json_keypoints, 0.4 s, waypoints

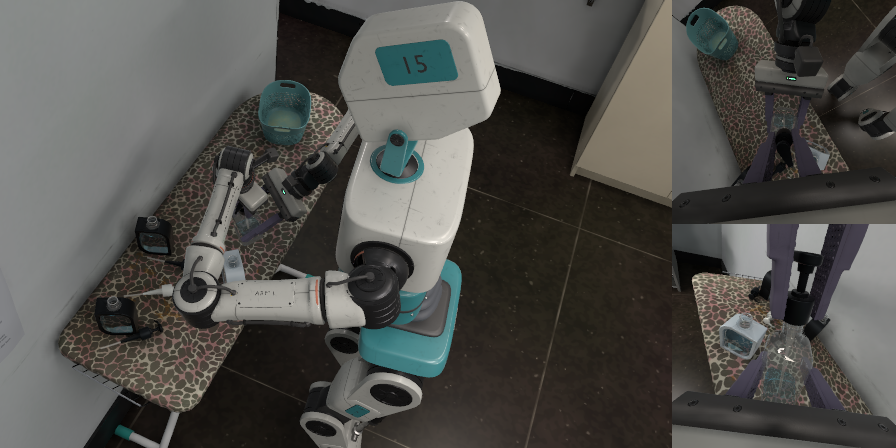R 417 -106 811, 65 43 -62, 70 -66 28, 61. L 397 -81 922, 5 -34 -94, -86 46 -21, 29. Base. Camera 48 920 2207, 8 -62 -78, -96 -25 10
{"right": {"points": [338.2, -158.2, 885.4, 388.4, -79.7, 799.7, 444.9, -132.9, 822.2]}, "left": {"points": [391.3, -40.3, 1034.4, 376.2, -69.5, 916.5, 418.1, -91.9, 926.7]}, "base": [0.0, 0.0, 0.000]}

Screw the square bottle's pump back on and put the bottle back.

{"right": {"points": [338.0, -158.2, 886.0, 390.9, -82.3, 801.3, 442.2, -130.5, 821.8]}, "left": {"points": [392.1, -41.3, 1031.4, 389.4, -77.2, 916.5, 406.7, -86.4, 920.7]}}
